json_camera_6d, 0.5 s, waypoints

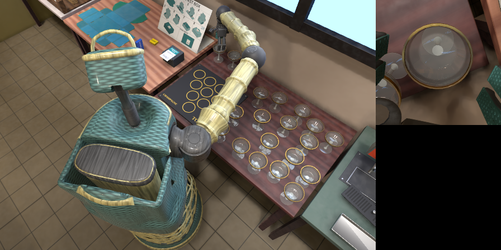R 220 -555 1675, 2 53 85, -5 -85 53, 112. Base. Camera 1279, -3 -53 -85
{"arm": {"position": [0.220, -0.555, 1.675], "rotation": [-0.999, 0.052, -0.005, -0.047, -0.847, 0.529], "gripper": 0.112}, "base": [0.000, 0.000, 0.000]}

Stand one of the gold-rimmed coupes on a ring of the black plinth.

{"arm": {"position": [0.223, -0.531, 1.711], "rotation": [-0.999, 0.052, -0.006, -0.047, -0.847, 0.529], "gripper": 0.112}, "base": [0.000, 0.000, 0.000]}
